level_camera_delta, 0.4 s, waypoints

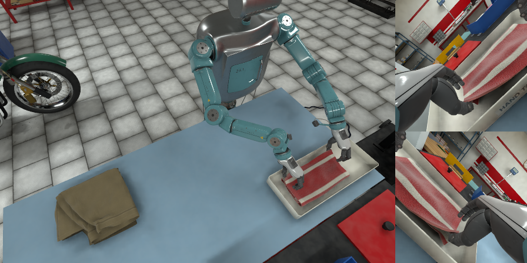R 389 899 388, 8 99 -13, 54 -15 -83, 46, tips 15 16 125, 21 77 125, 4 78 125. L 627 899 515, 5 99 -13, -39 14 91, 47, tips 15 -16 124, 21 -78 125, 4 -78 125. Base. Camera 956, -2 81 59, 100 2 0

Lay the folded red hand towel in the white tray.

R471482491503500502499t500499500i500500500m500501500 L524484520504500501499t500500500i500500500m500500500 B500500500
